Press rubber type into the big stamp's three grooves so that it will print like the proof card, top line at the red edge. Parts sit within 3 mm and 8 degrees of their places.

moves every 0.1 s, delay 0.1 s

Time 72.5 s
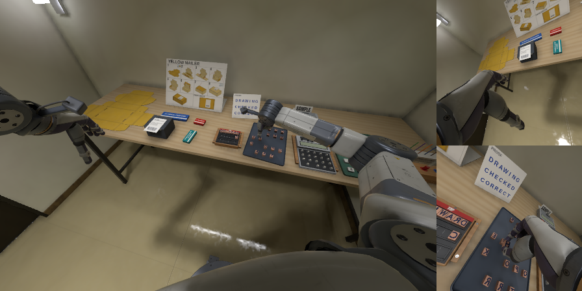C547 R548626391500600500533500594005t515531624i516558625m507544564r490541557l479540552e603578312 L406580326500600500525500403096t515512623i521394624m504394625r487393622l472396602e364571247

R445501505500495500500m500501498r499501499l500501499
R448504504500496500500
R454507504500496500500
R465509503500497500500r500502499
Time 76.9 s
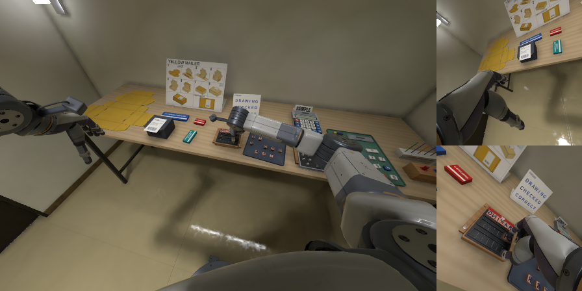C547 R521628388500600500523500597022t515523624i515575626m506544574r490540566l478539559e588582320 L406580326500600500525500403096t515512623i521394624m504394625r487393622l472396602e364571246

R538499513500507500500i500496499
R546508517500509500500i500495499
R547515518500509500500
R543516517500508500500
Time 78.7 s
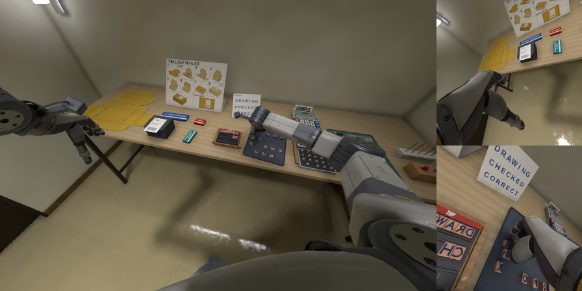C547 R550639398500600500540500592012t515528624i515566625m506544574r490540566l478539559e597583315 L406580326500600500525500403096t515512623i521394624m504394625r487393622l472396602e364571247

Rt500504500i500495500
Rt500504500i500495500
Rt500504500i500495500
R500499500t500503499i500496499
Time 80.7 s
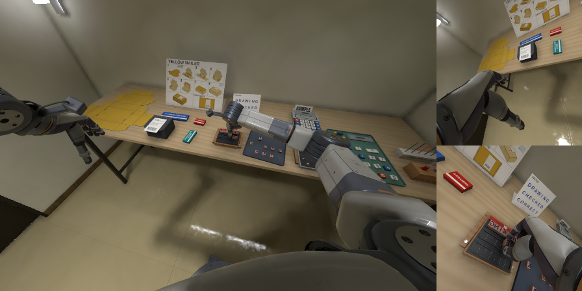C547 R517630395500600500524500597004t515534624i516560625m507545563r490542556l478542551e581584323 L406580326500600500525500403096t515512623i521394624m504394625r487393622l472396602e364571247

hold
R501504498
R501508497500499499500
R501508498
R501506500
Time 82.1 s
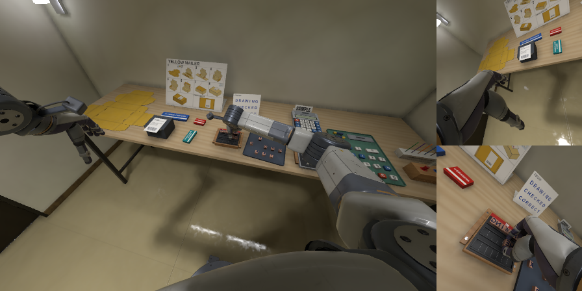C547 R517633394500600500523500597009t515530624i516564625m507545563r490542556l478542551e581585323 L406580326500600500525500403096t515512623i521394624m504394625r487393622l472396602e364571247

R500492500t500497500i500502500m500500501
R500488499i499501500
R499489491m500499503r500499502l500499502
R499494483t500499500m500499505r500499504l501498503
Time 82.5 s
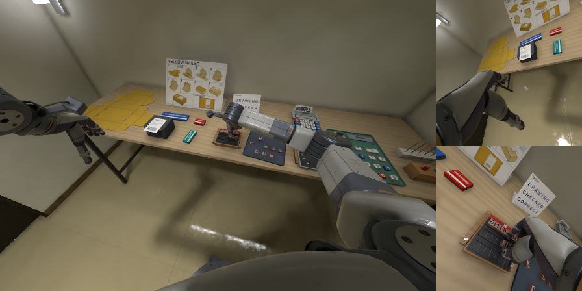C547 R517629393500600500523500597013t515528624i515566625m507545564r490541557l478541551e582583323 L406580326500600500525500403096t515512623i521394624m504394625r487393622l472396602e364571247

R499500485i500501500m500499507l501498505
R499505493m500500504r500499506l500499504
R500513498
R500518500m500500502r500500504l500500502
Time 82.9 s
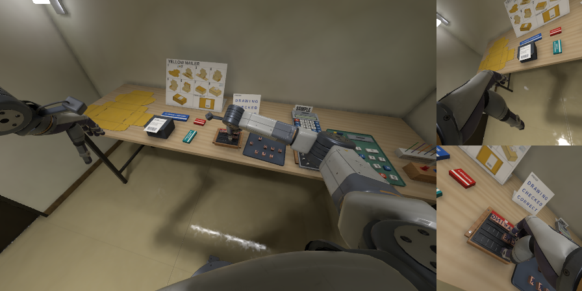C547 R517631389500600501523499597013t515527624i515566625m507544569r490540563l478540557e583584322 L406580326500600500525500403096t515512623i521394624m504394625r487393622l472396602e364571247

R500516499r500500502
R500515498r500500502l501500502
Rm499500502
Ri500502501m499500502
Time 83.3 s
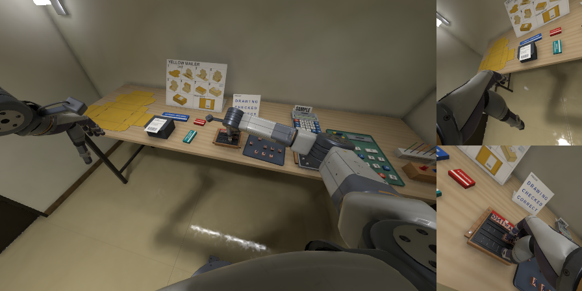C547 R517631390500600503523497597012t515527624i515565624m507544571r490540566l479539558e583585323 L406580326500600501525501403096t515512623i521394624m504394625r487393622l472396602e364571248

Ri500502502m500500502l500500501
Ri500503502m500500502
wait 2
R500501499t500496500i500508502
R502489500i500509502
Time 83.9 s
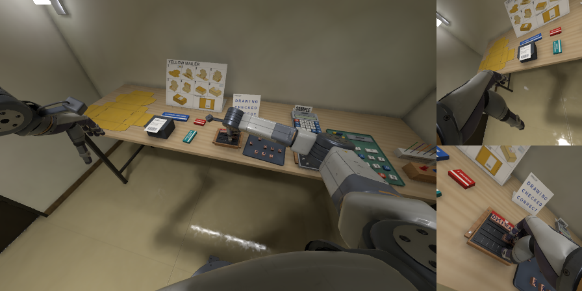C547 R517631390500600503523497597012t515527624i515566625m506543574r490540566l478539559e583584323 L406580326500600501525501403096t515512623i521394624m504394625r487393622l472396602e364571248

R512485507498501500500t500496500i500508501
R525487511i500501499
R537494516500502501500i500498499e519496492
R546498521500503500500i500497499
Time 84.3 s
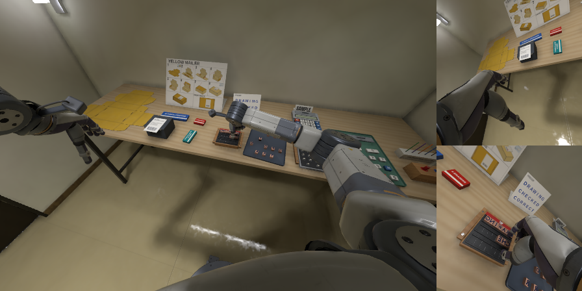C547 R524626392500600500524500597021t515523624i515573626m506544574r490540566l478539559e589581321 L406580326500600500525500403096t515512623i521394624m504394625r487393622l472396602e364571247

R549501523500503500500
R549500524500503500500
R549500523500504500500
R548500522500504500500
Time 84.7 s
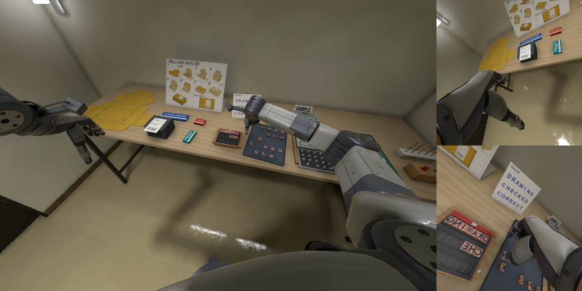C547 R544626401500600500529500596020t515523624i515572626m506544574r490540566l478539559e596579317 L406580326500600500525500403096t515512623i521394624m504394625r487393622l472396602e364571247

R549505523500503500500
R549510523500503500500
R546514521501503500500
R541516519501503500500
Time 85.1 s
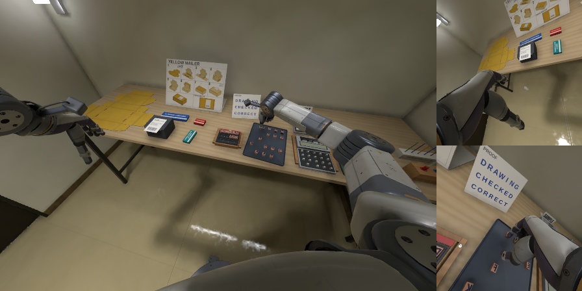C547 R565629410500600499534501594020t515523624i515572626m506544574r490540566l478539559e599578315 L406580326500600500525500403096t515512623i521394624m504394625r487393622l472396602e364571247

R530514514
R519511509
R508506504
R503502501500501499500
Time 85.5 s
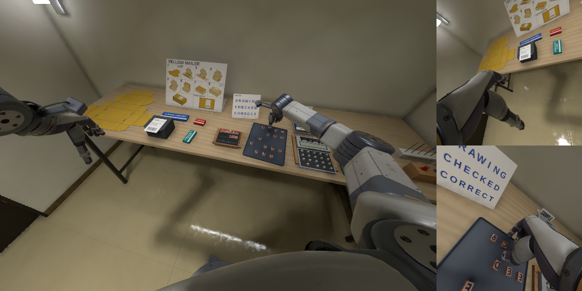C547 R576634416500600500536500593020t515523624i515572626m506544574r490540566l478539559e599578315 L406580326500600500525500403096t515512623i521394624m504394625r487393622l472396602e364571247

hold
hold
hold
R500507500t500505500i499494500
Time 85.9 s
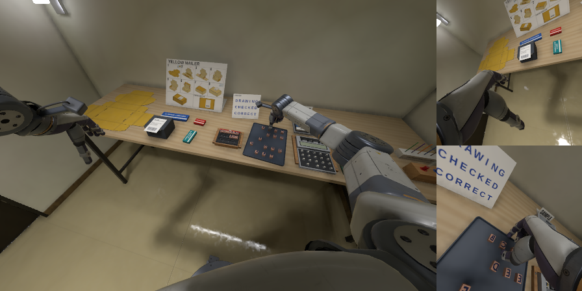C547 R576635416500600500536500593020t515523624i515572626m506544574r490540566l478539559e599578316 L406580326500600500525500403096t515512623i521394624m504394625r487393622l472396602e364571247

R501513499500499500500
R501513499i500494500
R500508500t500504500i501493500
R499504500t500504500i501493500
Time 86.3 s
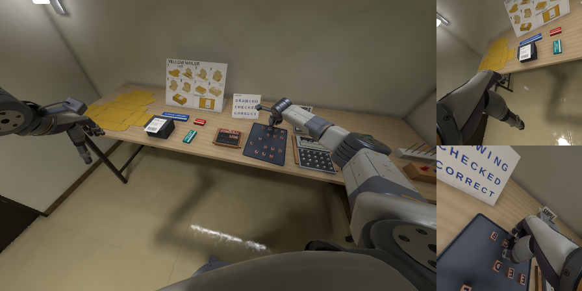C547 R576639416500600500536500593011t515528624i515565626m506543574r490540566l478539559e598580315 L406580326500600500525500403096t515512623i521394624m504394625r487393622l472396602e364571247

Rt500504500i500493500
Rt500504500i500493499
Rt500502499
Rt501509497i502490496m500500498r500501498l501500499
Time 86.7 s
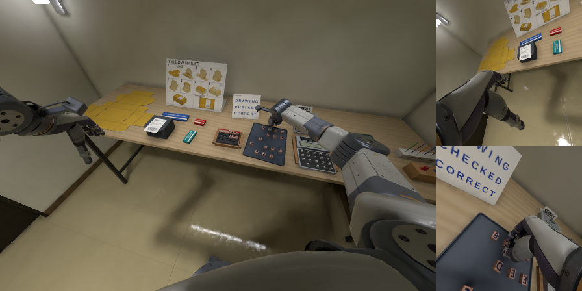C547 R576639416500600500536500593007t515530625i515560626m506544574r490540566l478539559e598580315 L406580326500600500525500403096t515512623i521394624m504394625r487393622l472396602e364571247

R500499500t502515495i503484494m500500497r500500497l501500497
R500491500t502518494i503484493m500500497
R498481499i503484494m500500497r500500497
R488474496m500500497r500500497l500500498
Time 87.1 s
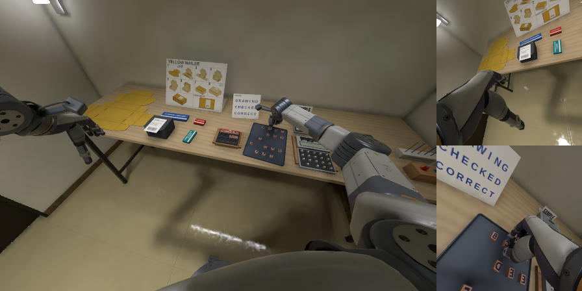C547 R576636415500600500536500593005t515531624i516558625m506544571r490540563l479539557e599579315 L406580326500600500525500403096t515512623i521394624m504394625r487393622l472396602e364571247

R474473492500499500500m500500497l500500498
R460479488500498500500t502516495m500500497r500500497l500501498
R452487485500497500500
R447494483500497500500m500500497r500501497l500501498
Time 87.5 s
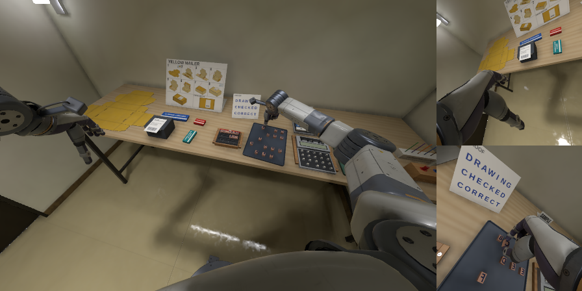C547 R561627411500600500533500594004t515532624i517558626m506544567r490540560l479540554e598577317 L406580326500600500525500403096t515512623i521394624m504394625r487393622l472396602e364571247

R447498483500497500500e485508507
R448500483499497501500m500500497l500501498
R449501483499497501500r500501498l500501498
R448500484500497500500
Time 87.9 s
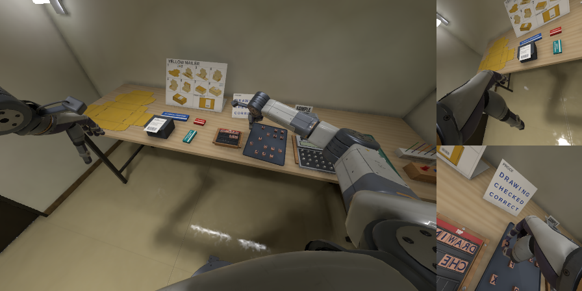C547 R539626404500600500529500596005t515532624i517558626m506544564r490541557l478541552e591579320 L406580326500600500525500403096t515512623i521394624m504394625r487393622l472396602e364571247

R448501484500497500500t503516495m500501499r499501499
R450504484500497500500
R456507486m500501499r499502500
R467509489499498500500
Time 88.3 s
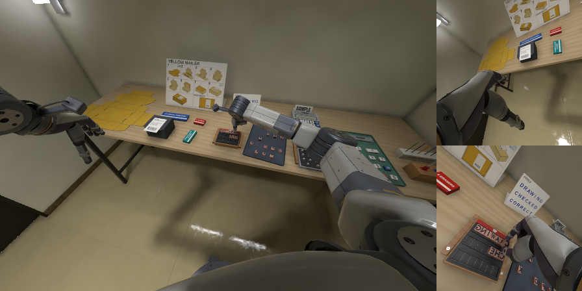C547 R519628397500600500526500597005t515531624i517558626m506545563r490542556l478542551e581582324 L406580326500600500525500403096t515512623i521394624m504394625r487393622l472396602e364571247

R480508493
R491506497
R497503499
hold
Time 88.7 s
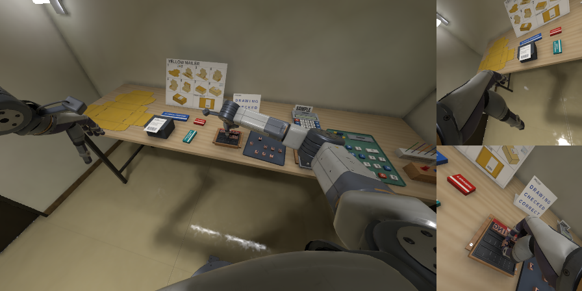C547 R513630396500600499525501597005t515531624i517558626m506545563r489543556l478542551e577583325 L406580326500600500525500403096t515512623i521394624m504394625r487393622l472396602e364571247

hold
hold
R502503500501504500500
R503507499501507500500
R502508499500505500500
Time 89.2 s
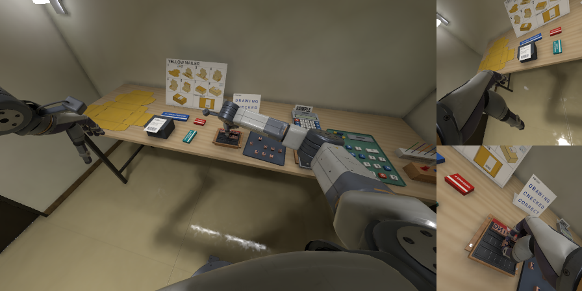C547 R514631395500600500529500596005t515531624i517558626m506545563r489543556l478542551e576584325 L406580326500600500525500403096t515512623i521394624m504394625r487393622l472396602e364571247

R500506500
R500503500
hold
Rt504516495r500500499
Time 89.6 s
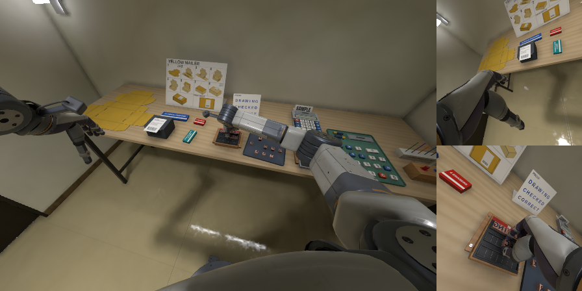C547 R514633395500600500531500595005t515531624i517558626m506545563r489543556l478542551e576584325 L406580326500600500525500403096t515512623i521394624m504394625r487393622l472396602e364571247

hold
Rt503512497i501487496
Rt500504499i500496499r500500501
R501501500t498499500i500501500
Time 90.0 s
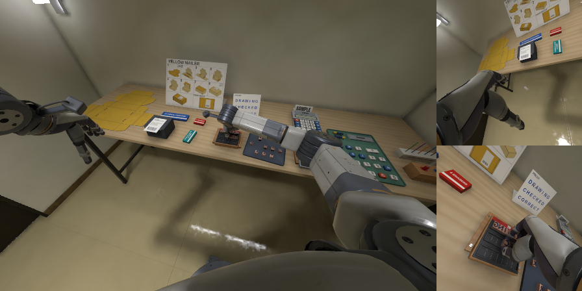C547 R514633395500600500531500595006t517531624i517559626m506545563r490543556l478542551e576584325 L406580326500600500525500403096t515512623i521394624m504394625r487393622l472396602e364571247

Rt498497500i500503500
R500500500t499496500i500504500
R500498500
R500496500t500499500i500503500r500500499
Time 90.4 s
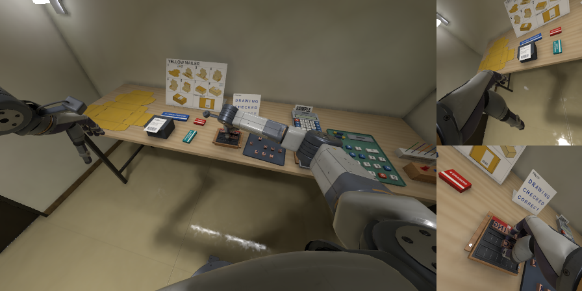C547 R514633395500600500531500595011t515527624i517562626m506545563r490543557l478542551e576584325 L406580326500600500525500403096t515512623i521394624m504394625r487393622l472396602e364571247

R500493500t500501500
R499490499
R498490490i499503500m500499504r500499502l500499503e502501499
R496494481t500499500m500499506r500498506
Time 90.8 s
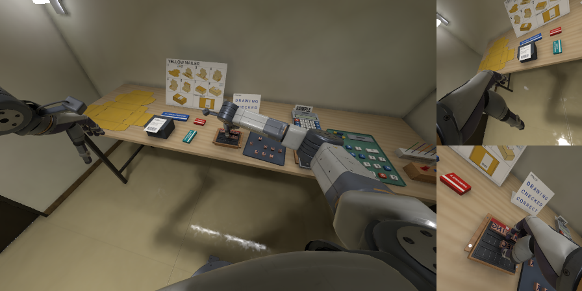C547 R514629393500600500531500595012t515528624i517565626m506544565r490542557l478541552e577584325 L406580326500600500525500403096t515512623i521394624m504394625r487393622l472396602e364571247

R497500484i498502499r500498506l501498506
R498505493m500500506r500499503l500499503
R499513499i499500500m500501504r500500502l500500503
R499518500m500501503r500500502l500500502
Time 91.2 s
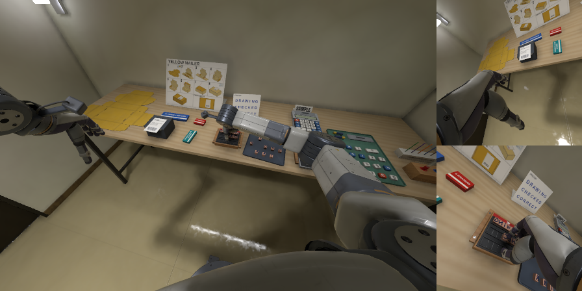C547 R513631390500600501531499595013t515527624i515565625m506544571r490541562l478540557e578585324 L406580326500600500525500403096t515512623i521394624m504394625r487393622l472396602e364571247

R500516499m500500502
Rr500500502
Ri500503501r500500502l501500501
Rm500500502
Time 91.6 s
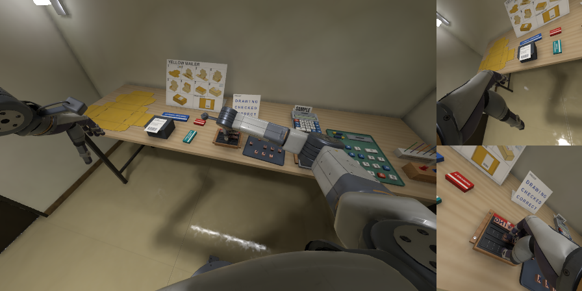C546 R513631391500600503531498595012t515527624i515565625m506544573r490541565l478540558e578586324 L406580326500600501525501403096t515512623i521394624m504394625r487393622l472396602e364571248

hold
Rl500499501
Ri500504502
hold
R500513499t500496500i500509502
R500501499i500511501
R502489499i500511501
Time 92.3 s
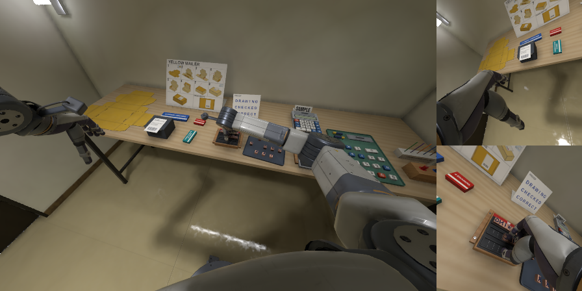C546 R513631390500600502531498595015t515525624i515566625m507544574r490540566l478539560e578585324 L406580326500600501525501403096t515512623i521394624m504394625r487393622l472396602e364571248

R514485500i500509501
R528488498i500499500
R542499496i500496499
R551508496i500495499
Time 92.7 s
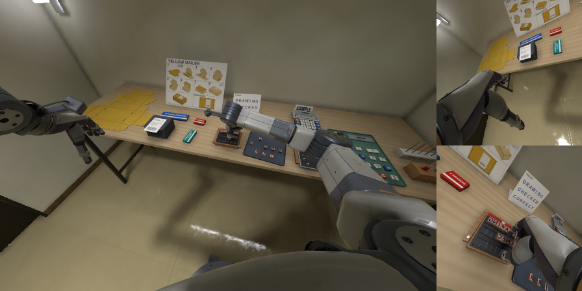C547 R521627389500600500531500595022t515523624i515575626m506544574r490540566l478539560e587582321 L406580326500600500525500403096t515512623i521394624m504394625r487393622l472396602e364571247

R551514496
R547516497
R534514497
R522510498
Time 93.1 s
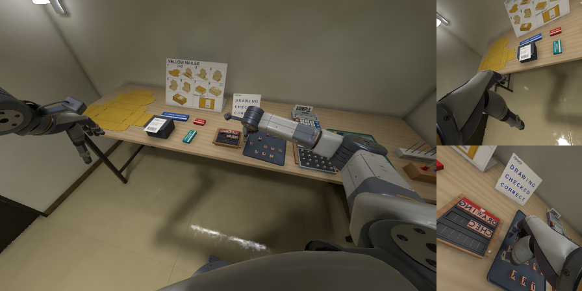C547 R541632387500600500531500595020t515523624i515572625m506544574r490540566l478539560e601581312 L406580326500600500525500403096t515512623i521394624m504394625r487393622l472396602e364571247

R510506499
hold
hold
hold
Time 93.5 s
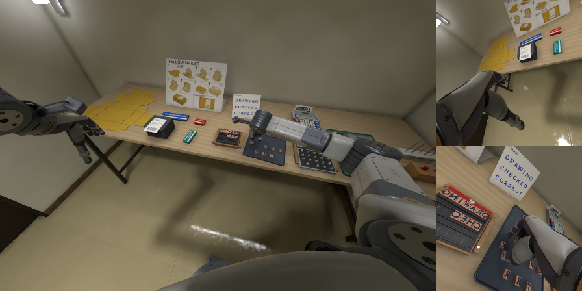C547 R545634387500600500531500595020t515523624i515572625m506544574r490540566l478539560e603581311 L406580326500600500525500403096t515512623i521394624m504394625r487393622l472396602e364571247

hold
R500506499t500504500i500495500
R500512499
R500514499i500495500
R501510499t500503500i500495500
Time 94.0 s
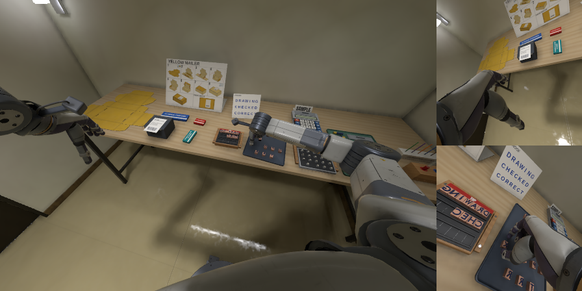C547 R545638386500600500531500595014t515526624i515567625m506544574r490540566l478539560e603582311 L406580326500600500525500403096t515512623i521394624m504394625r487393622l472396602e364571247

Rt500503500i500495500
R500501500t500503500i500495500
Rt499503500i500495500
Rt499503500i500495500
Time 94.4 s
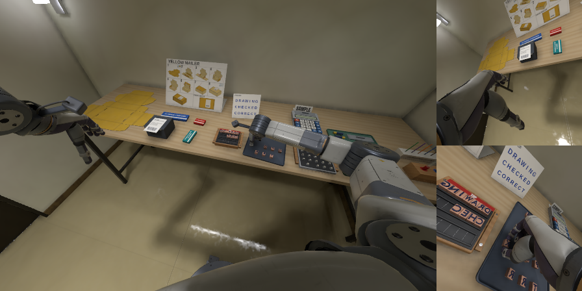C547 R545639386500600500531500595009t515529624i515562626m506544574r490540566l478539560e603583311 L406580326500600500525500403096t515512623i521394624m504394625r487393622l472396602e364571247

Rt500504500i501494500
R500498500t501502500i501496499
R500490500t501508498i502490497m500500498r500500499l501501499
R498481501t501515495i502485494m500500497r500500497l501500497
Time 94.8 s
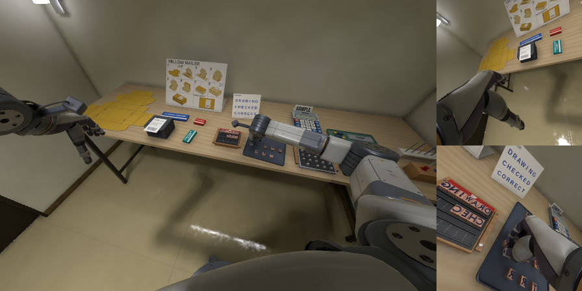C547 R545638386500600500531500595007t515530625i516559626m506544574r490540566l479539559e603582311 L406580326500600500525500403096t515512623i521394624m504394625r487393622l472396602e364571247

R489475503500499500500t501517494i502484493
R478474506t502518494i503482493m500500497r500500497l501500497
R466479510500498500500m500500497r500500497l501501497e474501518
R458487512500498500500i503483494m500500497e466505520
